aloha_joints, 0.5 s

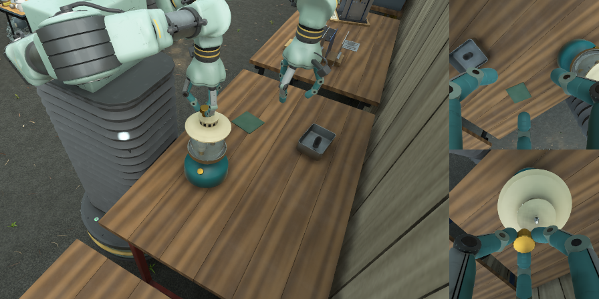R joints 120 20 -102 109 -94 97 -148, 414 -44 298, 0 -1 -100, 92 38 0, 22, tips 0 -18 146, 16 9 146, -17 10 146. L joints 113 13 -102 57 -108 119 -99, 601 101 339, 0 0 -100, -21 -98 0, 72, tips 0 44 147, 38 -22 146, -38 -22 146. Torso joints 335. Base. Camera 707 -573 790, -26 63 -73, 88 46 7
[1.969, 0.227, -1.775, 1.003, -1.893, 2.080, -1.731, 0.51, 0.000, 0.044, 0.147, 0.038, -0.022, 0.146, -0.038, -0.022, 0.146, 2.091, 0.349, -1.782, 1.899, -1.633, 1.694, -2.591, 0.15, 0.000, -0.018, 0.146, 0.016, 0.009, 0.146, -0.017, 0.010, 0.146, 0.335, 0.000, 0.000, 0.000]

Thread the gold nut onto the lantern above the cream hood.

[1.970, 0.226, -1.774, 1.004, -1.894, 2.078, -1.729, 0.51, 0.000, 0.045, 0.147, 0.038, -0.023, 0.146, -0.039, -0.023, 0.146, 2.079, 0.291, -1.767, 1.855, -1.625, 1.686, -2.649, 0.05, 0.000, -0.011, 0.143, 0.007, 0.004, 0.142, -0.008, 0.003, 0.142, 0.335, 0.000, 0.000, 0.000]
